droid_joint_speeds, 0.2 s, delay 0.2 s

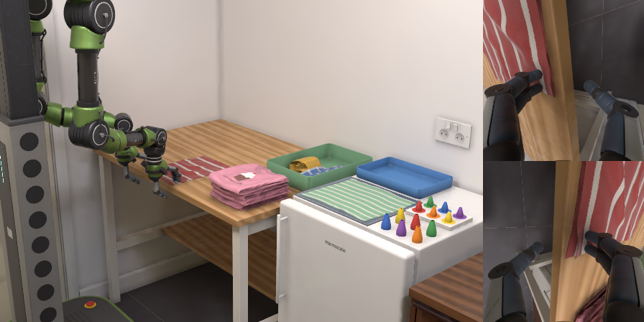R joints -21 -12 92 1 -83 7, 420 -98 -9, 58 15 -81, 78 19 59, 64, tips 0 -41 145, 12 40 147, -12 40 146. L joints -23 -13 92 1 -83 9, 414 90 -9, 57 -15 -81, -78 19 -59, 64, tips 0 41 146, 12 -40 147, -12 -40 146. Torso joints 746. Base. Camera -856 -2229 956, 57 75 -33, 80 -61 0

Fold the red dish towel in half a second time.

[-0.03, -0.09, 0.06, -0.02, 0.12, 0.03, 0.57, 0.000, 0.000, 0.000, 0.000, 0.000, 0.000, 0.000, 0.005, 0.000, -0.04, -0.07, 0.04, -0.02, 0.12, 0.04, 0.58, 0.000, 0.000, 0.000, 0.000, -0.005, 0.000, 0.000, 0.000, 0.000, 0.000, 0.000, 0.000, 0.00]
